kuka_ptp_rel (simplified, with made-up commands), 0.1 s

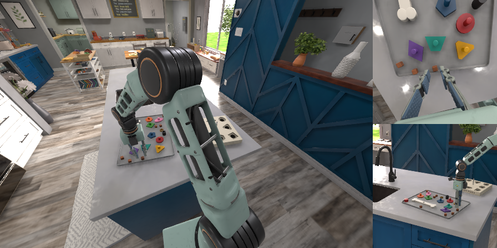R joints -19 32 14 101 -10 48 32, 466 244 60, 0 0 -100, 9 -100 0, 31. Torso joints 405. Base. Head -16 41. Camera 1 112 630, 73 -20 -65, -27 -96 0

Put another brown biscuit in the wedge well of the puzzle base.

PTP_REL {A1 -0.17, A2 0.41, A3 -0.12, A4 0.06, A5 -0.12, A6 -0.48, A7 0.16}
